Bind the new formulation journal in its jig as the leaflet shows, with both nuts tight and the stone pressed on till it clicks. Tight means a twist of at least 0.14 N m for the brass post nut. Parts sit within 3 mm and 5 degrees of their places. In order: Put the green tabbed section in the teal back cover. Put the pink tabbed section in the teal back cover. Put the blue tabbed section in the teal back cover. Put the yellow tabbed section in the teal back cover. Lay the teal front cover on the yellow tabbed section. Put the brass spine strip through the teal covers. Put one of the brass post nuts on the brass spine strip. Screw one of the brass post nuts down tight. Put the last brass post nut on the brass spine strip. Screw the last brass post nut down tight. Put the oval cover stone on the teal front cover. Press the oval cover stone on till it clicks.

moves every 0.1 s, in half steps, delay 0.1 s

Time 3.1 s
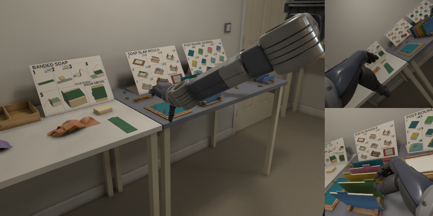C522 R584610644424556468455488588012t515533624i521560626m504560625r487561622l472563609e623562567 L500590473481584551529555421096t515512623i521394624m504394625r487393622l472396602e560522377

hold
R495508496 L503498499
R490516492
R488516488
R486514488
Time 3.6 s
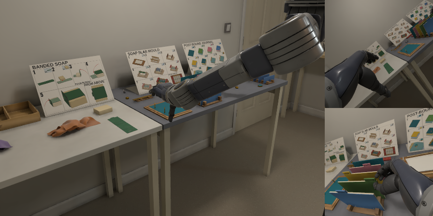C522 R583612643424556468455488588012t515533624i521560626m504560625r487561622l472563609e623563566 L500590473481584551529555421096t515512623i521394624m504394625r487393622l472396602e560523377

R484514487
R488512488
R495506491
R500502496
hold
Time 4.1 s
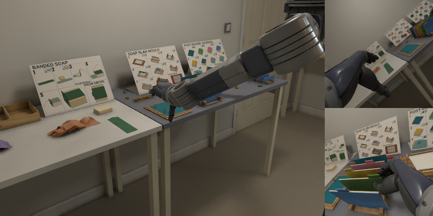C522 R579616640424556468455488588012t515533624i521560626m504560625r487561622l472563609e622564564 L500590473481584551529555421096t515512623i521394624m504394625r487393622l472396602e560523377

hold
Rt500504500i500494499m500496500r500495500l500496500
Rt500505500m500495500l500495500
Ri500494500m500495500r500494500l500495500
Rt500504500i500496500m500495500r500494500l500495500
Rt500499500i500501500m500495500r500495500l500495500
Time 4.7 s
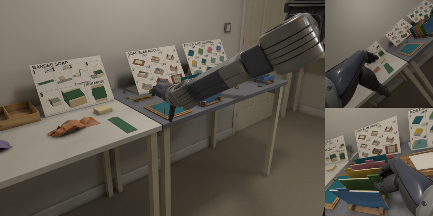C522 R579616640424556468455488588004t515537624i521555625m504556625r487556622l472559609e622564564 L500590473481584551529555421096t515512623i521394624m504394625r487393622l472396602e560523377

Rt500504499i500497499m500499500r500498499l500494500
Rt501513495i499494497m500499498r501497498
Rt502523491i499489496m500497497r501496498
Rt503524490i499489495m501495497r501496498
Rt503522491i499488495
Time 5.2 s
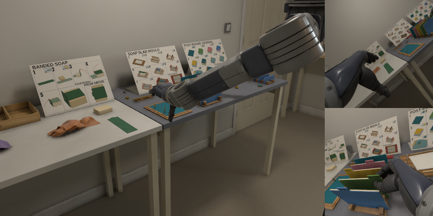C522 R579616640424556468455488588001t515538624i521553625m504554625r488554622l472552609e622564564 L500590473481584551529555421096t515512623i521394624m504394625r487393622l472396602e560523377

R503494499 L503496499
R503476499 L503484499
R502452501 L503470499
R502428501e471476492 L503466499
R503412499 L503468499
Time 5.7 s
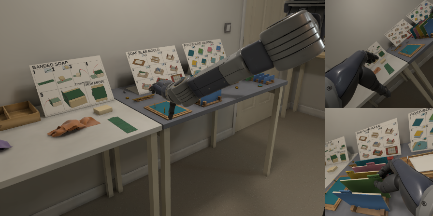C522 R579611640424556469455488588000t515539624i520553625m505554625r488554622l472552609e620563563 L500587473481584551529555421096t515512623i521394624m504394625r487393622l472396602e561520377

R503400499i500487495r500499499 L503478499
R503394499
R503390499e473460502
R502392501e475454507
R502392501e480456507
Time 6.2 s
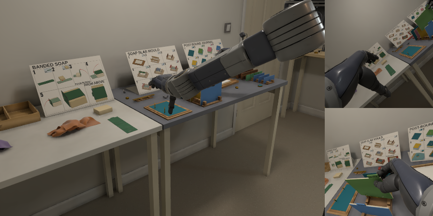C522 R579584640424557469455488589000t515539624i522554625m505553624r488553621l472552609e611554560 L500583473481584551529555421096t515512623i521394624m504394625r487393622l472396602e561516377

R503392499e483454510
R503392499
R504396500
R504410502
R504428502
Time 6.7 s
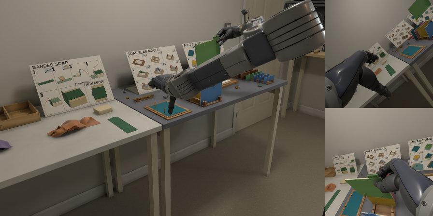C522 R579554640424557469455488588000t515539624i522554625m505553624r488553621l472552609e607542563 L500583473481584551529555421096t515512623i521394624m504394625r487393622l472396602e561516377

R503460499r500500501
hold
hold
Ri498486494m499496498r500497499
hold
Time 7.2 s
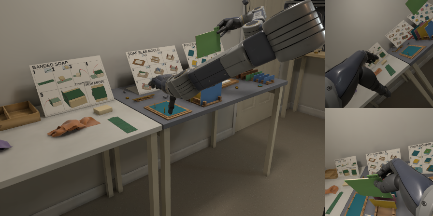C522 R579544640424556469455488588000t515539624i522554625m505554625r488554622l472552609e606538564 L500583473481584551529555421096t515512623i521394624m504394625r487393622l472396602e561516377

hold
B503501500
B510505500
B521510500
Rm501497499 B532514499
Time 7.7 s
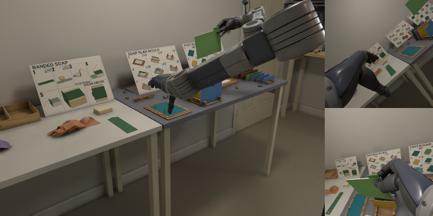C522 R578544640423556469455488588000t515539624i520554625m503553624r487552621l472552609e604538564 L499582473481584551528555421096t515512623i521394624m504394625r487393622l472396602e559516377

R488502502 B540517499
B545520500
B547521500
B546521499
L510496498500500500500 B542519499
